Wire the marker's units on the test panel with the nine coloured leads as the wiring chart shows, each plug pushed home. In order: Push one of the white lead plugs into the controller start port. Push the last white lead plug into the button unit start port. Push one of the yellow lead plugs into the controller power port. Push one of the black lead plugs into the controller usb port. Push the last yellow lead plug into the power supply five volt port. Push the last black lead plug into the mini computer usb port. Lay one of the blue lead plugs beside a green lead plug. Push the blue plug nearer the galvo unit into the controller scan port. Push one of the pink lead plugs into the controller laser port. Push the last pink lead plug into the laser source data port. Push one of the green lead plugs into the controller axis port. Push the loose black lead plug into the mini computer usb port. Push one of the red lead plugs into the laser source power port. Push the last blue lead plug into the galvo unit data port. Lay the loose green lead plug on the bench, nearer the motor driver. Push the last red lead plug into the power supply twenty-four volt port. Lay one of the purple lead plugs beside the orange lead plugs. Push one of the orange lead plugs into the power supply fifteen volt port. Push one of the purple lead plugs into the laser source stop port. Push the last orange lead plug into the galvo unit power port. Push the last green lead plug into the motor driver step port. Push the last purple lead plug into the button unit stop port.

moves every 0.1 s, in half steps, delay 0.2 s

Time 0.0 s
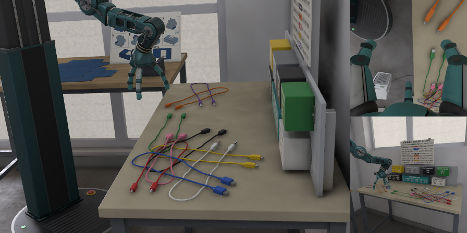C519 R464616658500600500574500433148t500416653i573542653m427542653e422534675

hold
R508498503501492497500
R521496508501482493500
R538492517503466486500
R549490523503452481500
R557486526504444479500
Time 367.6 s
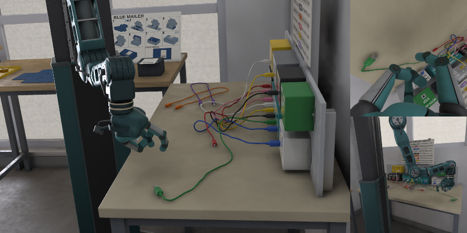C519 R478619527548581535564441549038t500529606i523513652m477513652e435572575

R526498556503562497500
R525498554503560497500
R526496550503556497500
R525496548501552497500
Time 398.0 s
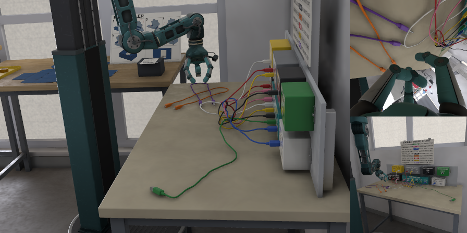C519 R515618683502576435503435424037t500529606i522513652m478513652e453574688

hold
hold
hold
R499512498 B500500500
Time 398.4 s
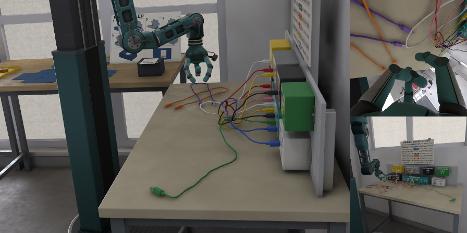C519 R515618684502576435503435424037t500529606i522513652m478513652e452574688

R499528498
R498546496
R499558494
R498564494
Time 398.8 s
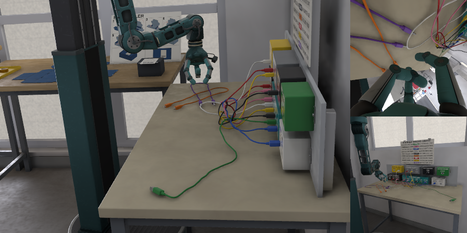C519 R515622683502576435503435424037t500529606i522513652m478513652e452574687

R498562496
R499550498502498499500
R499536498
R500522500
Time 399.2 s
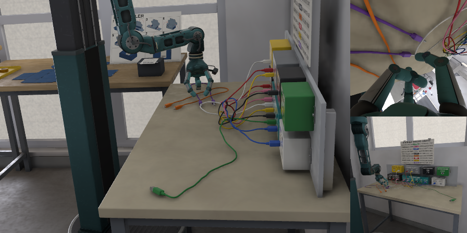C519 R515635682502576435503435424037t500529606i522513652m478513652e451574687

R500512500
hold
R500502500
hold
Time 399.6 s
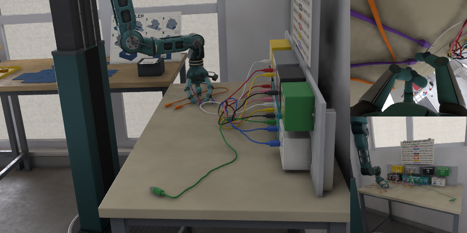C519 R515639682503577436503436424037t500529606i522513652m478513652e451574687

hold
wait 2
Ri489494500m511494500
Ri484491494m516491494
Ri483490492m517490493
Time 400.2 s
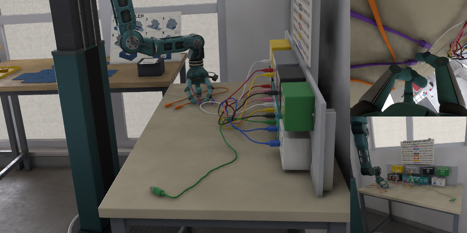C519 R515639682503577436503436423036t500529606i522513652m478512652e451574687

Ri482489488m518490488
Ri482490488m518490488
Ri482490488
hold
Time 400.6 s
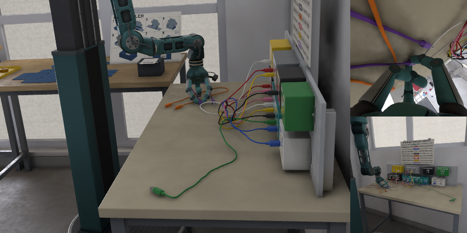C519 R515639682503577436503436423021t500529606i512507650m488507650e451574687

hold
hold
hold
R500496515
R497492529500504500500
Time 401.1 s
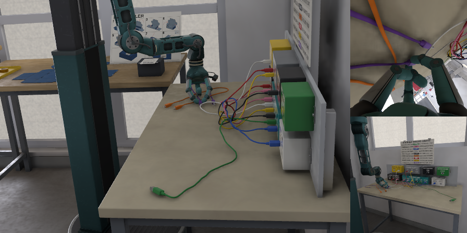C519 R515639682503577436503436423021t500529606i512507650m488507649e451574687

R492484538500518500500
R487478536500536500500
R483474531500548500500
R481476521500554500500
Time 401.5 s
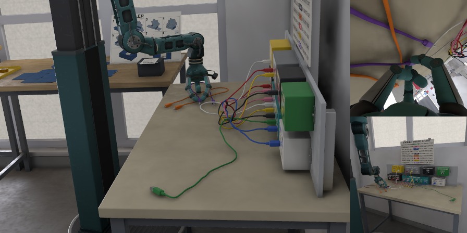C519 R513637688497577436496436424021t500529606i512507650m488507649e454574689

R479486511500554500500
R478498500500556500500
R478506494500556500500
R478512494500552500500
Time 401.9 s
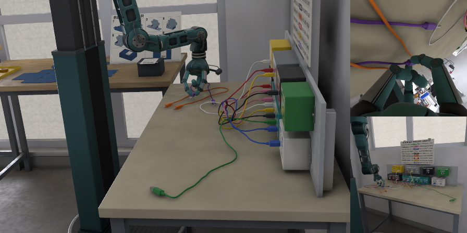C519 R509633692476576440471436429021t500529606i512507650m488507649e456574690

R483520496500534500500
R492528497500516500500
R497524497500506500500
R500514500
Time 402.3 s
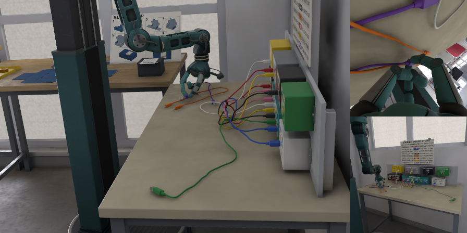C519 R504636691456576452448435444021t500529606i512507650m488507649e458574689

hold
hold
hold
hold
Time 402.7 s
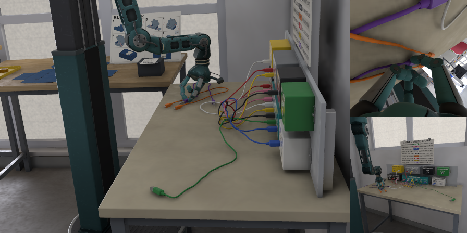C519 R504639691456576453447436445021t500529606i512507650m488507649e458573689

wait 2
Rt500500498i500500497m500500497
Ri509505498m491505498
Rt500500499
Rt500500501i509505498m491505498
Ri508504502m492505502
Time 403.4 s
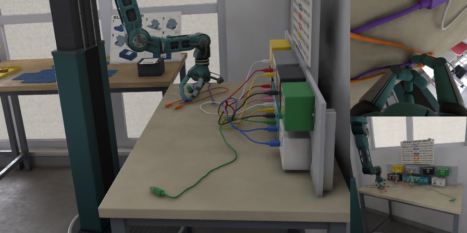C519 R504639691456576453447436445030t500529605i518510647m482510647e458573689

Rt500500501i503502504m497502504
Rt500500501i499500504m501500504
Ri498499503m502499503
hold
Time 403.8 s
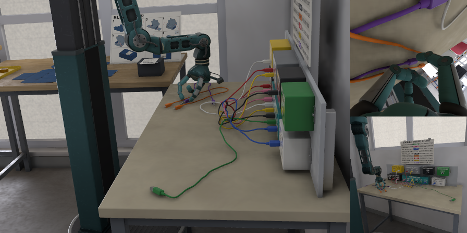C519 R504639691456576453447436445040t500529606i524514651m476514650e458573689

hold
hold
R499484498
R498466494
R490456476
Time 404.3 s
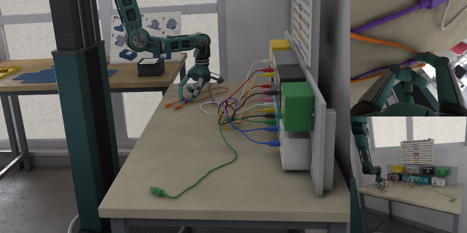C519 R504638691456576453447436445038t500529606i522513652m478513652e458574689

R479454457500502500500
R472460440
R470470435500502500500
R474480444
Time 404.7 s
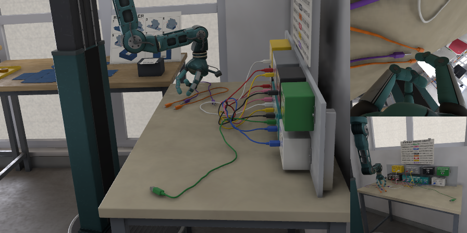C519 R500629683456577454446436445038t500529606i522513652m478513652e452574687

R482486458
R489490474
R495496487
hold
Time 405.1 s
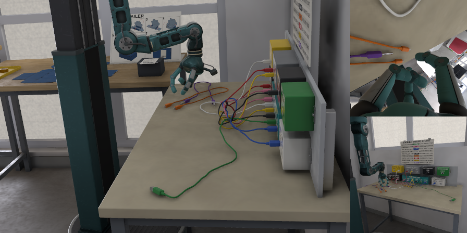C519 R496625674456577455446436445037t500529607i522513652m478513652e447575685

hold
R500498500
hold
hold
hold
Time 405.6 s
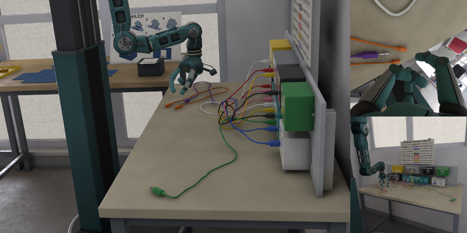C519 R496625673455577454446436445038t500530606i522513652m478513652e447575685

R497514499
R497528499501498502500
R495544498501496502500
R495554498500496500500
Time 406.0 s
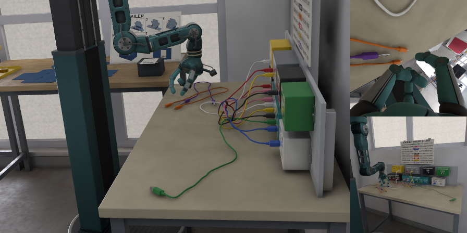C519 R496628673455577454447436445038t500529606i522513652m478513652e446575685

R496550500
R498538501
R500522500
R500512500
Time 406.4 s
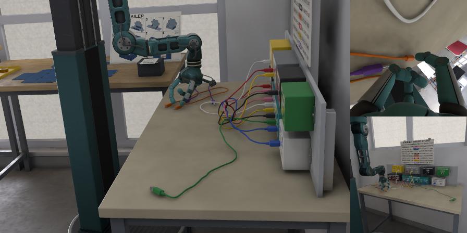C519 R495638673456576453448435444037t500529606i522513652m478513652e446575685

hold
hold
R500500500500498500500
hold
hold
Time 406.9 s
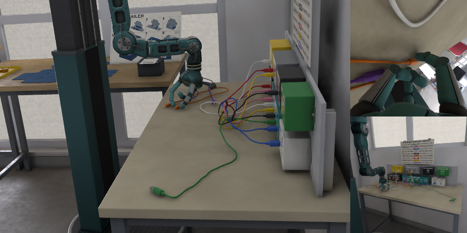C519 R495639673456577453448436444038t500529606i522513652m478513652e446575685

hold
Ri490494501m510494501
Ri484491494m516491494
Ri483490492m517490492
Ri481489489m519489489
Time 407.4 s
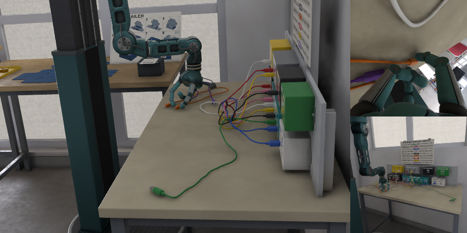C519 R495639673456576453448436444031t500529607i519511653m482510653e446575685

Ri482490488m518490488
Rm518490488
hold
Rt500500499
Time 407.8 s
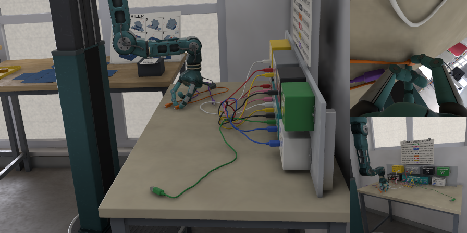C519 R495639673456576453448436444021t500529607i512507650m489507649e446575685

Rt500500498
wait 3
R503478501495500504500
R510454502491494508500
R534434507484476513500
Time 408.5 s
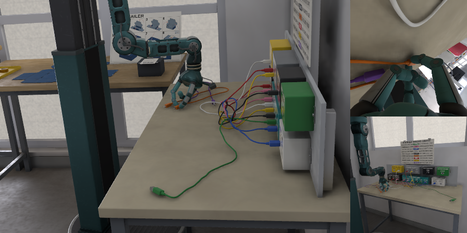C519 R495638673455575452449434444021t500529605i512507650m489506649e446575685

R558428514480458515500
R572426517479446513500
R575430514479442511500
R569434499481438506500
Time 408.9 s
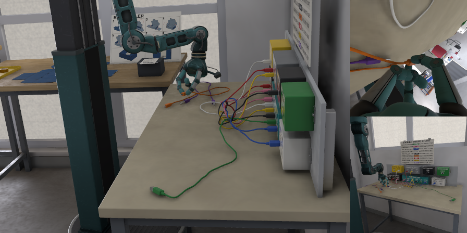C519 R504625674462566435467425443021t500529605i512507650m489506649e453574687

R560438483486438504500
R549444468492438501500
R545450457494438501500
R541452452496438500500
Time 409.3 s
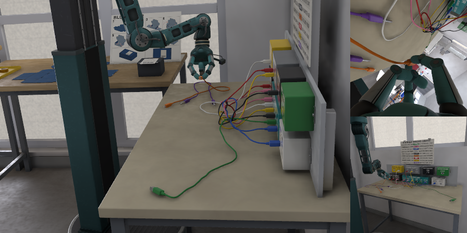C519 R520609672498556417498417444021t500529604i512507650m489506649e458573690

R538454451496440500500
R536458452497444499500
R533464449497448499500
R530472444498450501500
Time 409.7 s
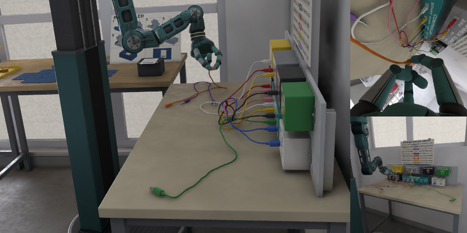C519 R529600662534554423521416450021t500529605i512507650m489506649e452574686

R525480437501454502500
R522488430503458503500
R520494424503460503500
R518500419502460506500
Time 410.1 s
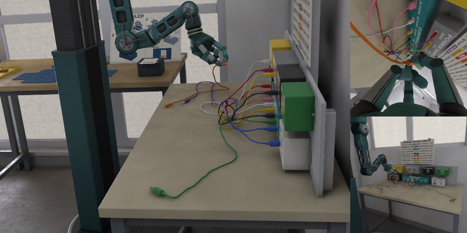C519 R536595649557556439538417459021t500529605i512507650m489506649e449574685

R514502416503460507500
R516502410503458507500
R518504405503456507500
R528506401504456509500
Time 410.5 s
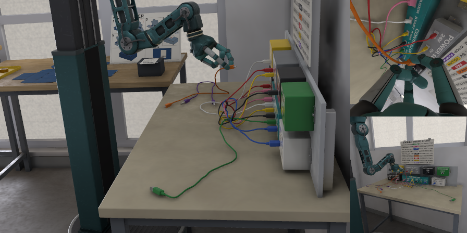C519 R540596632569560460552420470021t500529604i512507650m489506649e456574679

R542510404504458514500
R563516419503466518500
R580520438504474520500
R573516462503484518500
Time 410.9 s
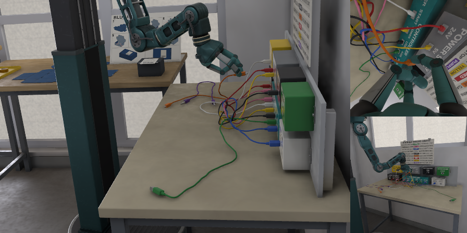C519 R549598613572567484565426485021t500529605i512507650m489506649e472567661

R552512480501490513500
R529508492499496507500
R516504496500498504500
hold
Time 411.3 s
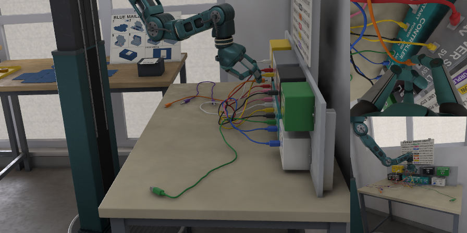C519 R561601607567574491573433490021t500529604i512507650m489506649e484557652

hold
hold
hold
hold
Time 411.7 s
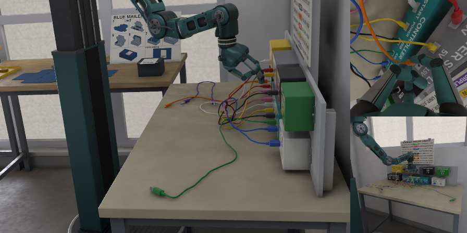C519 R561602607566575492574433490021t500529605i512507650m489506649e486556652

hold
R500498500
R503498497
R504496494500498500500
R504496494
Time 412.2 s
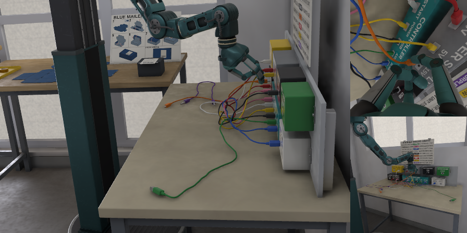C519 R561601607566575491574433490021t500529604i512507650m489506649e486556652

R504494494499498503500
R506494493499498503500
R506494493500496500500
R504496494
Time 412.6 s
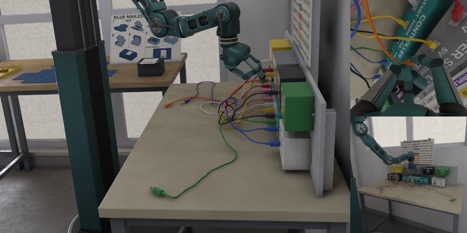C519 R562600606565575492575434492021t500529604i512507650m489506649e487554650

R504496494500498500500
R506496493
R508498494
R509500496
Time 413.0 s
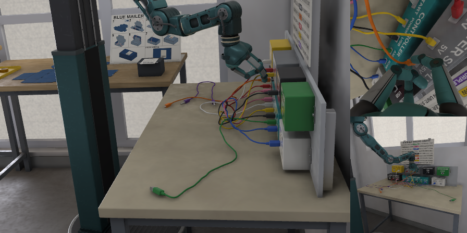C519 R564600604566575493575434493021t500529605i512507650m489506649e488553649

R510500498
R510500498
R512498497
R514500498
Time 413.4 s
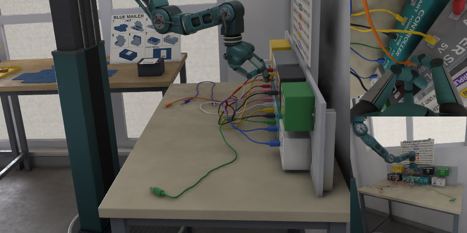C519 R565600604565575493575434493021t500529604i512507650m489506649e490551648

R516500497
R519500498
R521500498
R523500497
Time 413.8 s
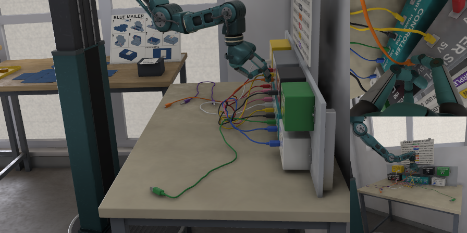C519 R566599603565576493575434493021t500529605i512507649m489506649e491550647

R525500498
R529500496
R529502496
R506504499500500500500t500500501
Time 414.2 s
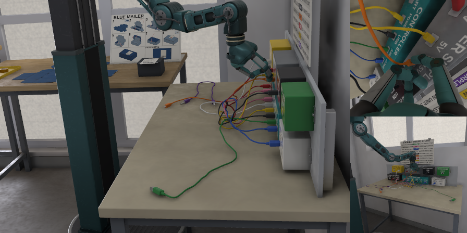C519 R567600603565576494575435492021t500529604i512507649m489506648e493548647

R504500500
Rt500500502
hold
hold
